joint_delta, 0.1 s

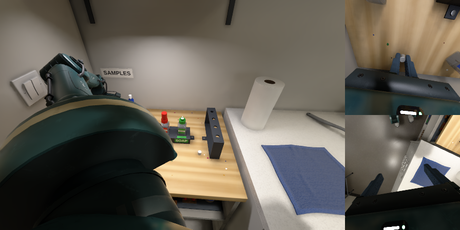R joints 123 33 -95 101 -60 98 -111, 402 -111 1240, 0 0 -100, 0 100 0, 110. L joints 58 99 -117 42 -37 59 -112, 86 797 911, 0 0 -100, -63 -78 0, 14. Torso joints 477. Base. Head 60 38. Camera 73 75 1418, 40 68 -61, 87 -50 0

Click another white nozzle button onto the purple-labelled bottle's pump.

L460572638600383521625486 B500500500
